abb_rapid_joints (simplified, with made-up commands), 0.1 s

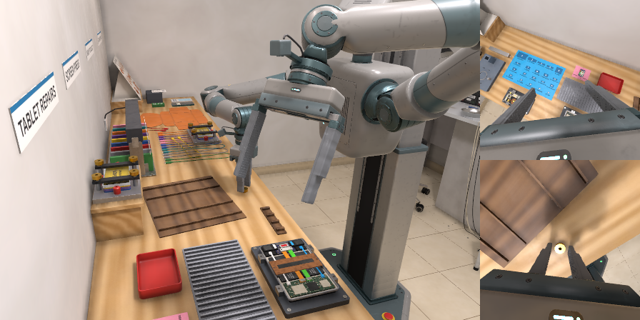R joints 76 28 -89 128 -103 94 -35, 429 -74 776, 0 0 -100, -70 -71 0, 42. L joints -12 123 19 108 -83 70 -117, 577 540 1103, 41 25 -88, 52 -85 0, 128. Torso joints 602. Base. Camera 783 1025 1361, -27 -88 -39, -96 29 1
T_ROB_R: MoveAbsJ [76.0,28.0,-88.7,128.4,-103.0,93.6,-35.3], v10, fine, tool0;
T_ROB_R: g_MoveTo 41.7;
T_ROB_L: MoveAbsJ [-12.1,122.9,19.2,107.9,-83.5,69.8,-117.4], v10, fine, tool0;
T_ROB_L: g_MoveTo 128.0;
Set_torso [602.1];
Set_base [0.0,0.0,0.0];

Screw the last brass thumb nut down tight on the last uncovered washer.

T_ROB_R: MoveAbsJ [75.1,28.1,-89.2,128.3,-104.3,93.1,-35.3], v60, fine, tool0;
Set_base [0.0,0.1,0.0];
